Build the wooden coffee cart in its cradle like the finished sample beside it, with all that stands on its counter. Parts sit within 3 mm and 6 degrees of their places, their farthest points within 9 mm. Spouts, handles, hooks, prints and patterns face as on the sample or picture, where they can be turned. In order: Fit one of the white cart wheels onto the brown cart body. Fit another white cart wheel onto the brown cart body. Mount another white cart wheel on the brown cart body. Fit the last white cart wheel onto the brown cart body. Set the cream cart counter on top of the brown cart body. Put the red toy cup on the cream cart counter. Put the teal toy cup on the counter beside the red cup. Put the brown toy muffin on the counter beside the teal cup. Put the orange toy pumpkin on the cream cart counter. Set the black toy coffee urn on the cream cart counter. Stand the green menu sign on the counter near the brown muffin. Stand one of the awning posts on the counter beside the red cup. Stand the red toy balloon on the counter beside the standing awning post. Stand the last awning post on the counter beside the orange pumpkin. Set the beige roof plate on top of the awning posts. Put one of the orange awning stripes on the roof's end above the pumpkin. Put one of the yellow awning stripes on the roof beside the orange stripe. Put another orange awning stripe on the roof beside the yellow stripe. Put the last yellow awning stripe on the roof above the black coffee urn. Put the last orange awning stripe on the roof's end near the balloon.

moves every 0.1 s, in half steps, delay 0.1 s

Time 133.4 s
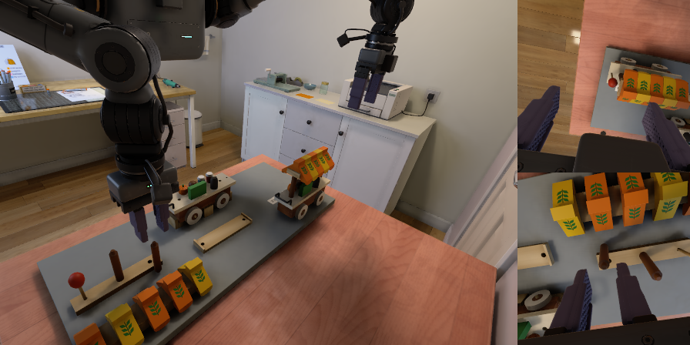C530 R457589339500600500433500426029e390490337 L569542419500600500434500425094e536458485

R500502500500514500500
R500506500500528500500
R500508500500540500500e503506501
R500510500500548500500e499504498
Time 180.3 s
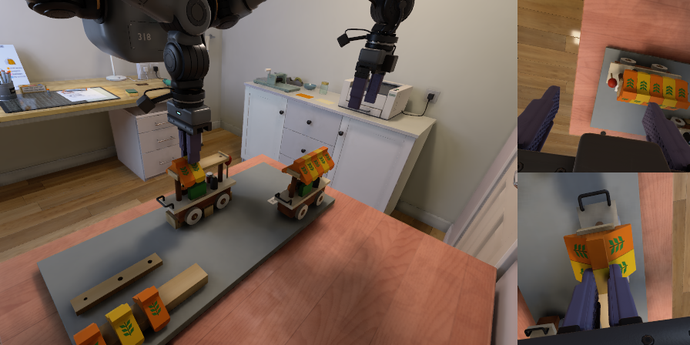C530 R464575386500600500425500566014e412473345 L569541419500600500434500425094e536459485

hold
R494520501
R496512500
R497504499498500501512
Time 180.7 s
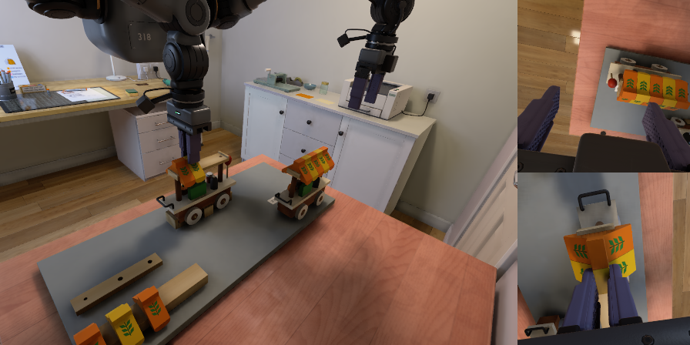C530 R464575386500600500425500566014e412473345 L569542419500600500434500425094e536459485

R497502499
hold
R500502500
hold
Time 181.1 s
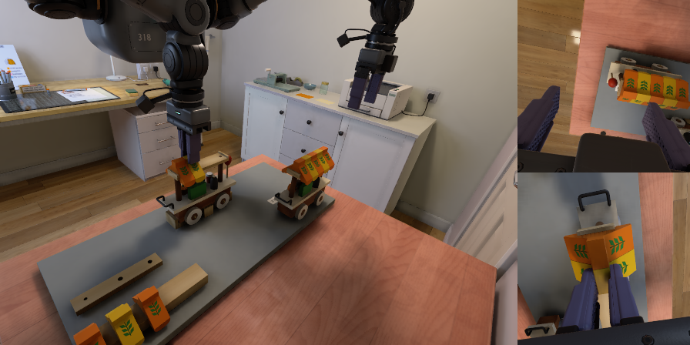C530 R464575385500600500425500566023e412473345 L569542419500600500434500425094e536459485

hold
R499496498
R499484498
R501472493500500500505
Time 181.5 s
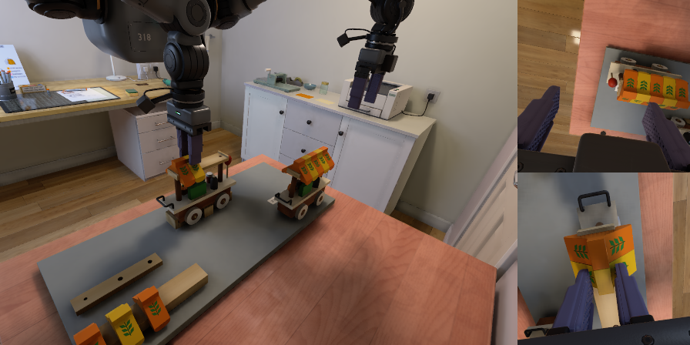C530 R464575385500600499425500566026e412473345 L569541419500600500434500425094e536459485

R498468474
R497472454
R495486430
R497502411
